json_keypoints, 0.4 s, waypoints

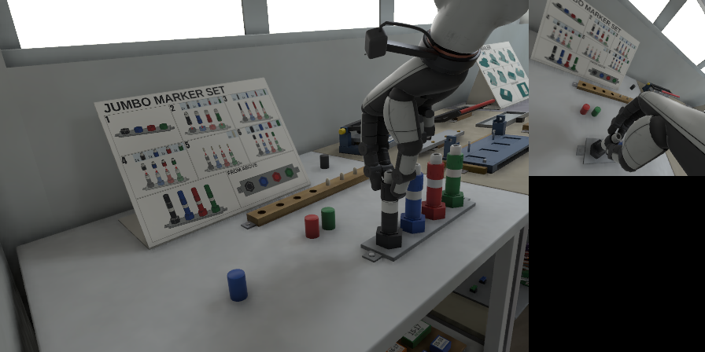R 459 174 966, 1 0 -100, 97 -23 1, 17, tips 21 45 176, 34 83 178, 9 83 178, -14 61 80, -31 59 72. Base. Camera 60 553 1167, 87 -37 -32, -42 -90 -10
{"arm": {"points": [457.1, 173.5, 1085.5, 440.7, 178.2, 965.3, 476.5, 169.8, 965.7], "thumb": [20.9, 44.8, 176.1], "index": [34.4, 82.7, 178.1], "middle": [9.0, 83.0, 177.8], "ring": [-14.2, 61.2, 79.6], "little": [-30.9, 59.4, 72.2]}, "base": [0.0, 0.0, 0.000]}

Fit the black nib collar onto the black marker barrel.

{"arm": {"points": [458.3, 174.8, 1084.2, 452.7, 182.3, 964.1, 465.0, 164.4, 964.3], "thumb": [23.0, 63.7, 170.2], "index": [32.3, 73.7, 175.1], "middle": [8.0, 73.9, 174.5], "ring": [-14.6, 60.9, 79.6], "little": [-30.1, 59.2, 72.8]}, "base": [0.1, 0.1, 0.000]}
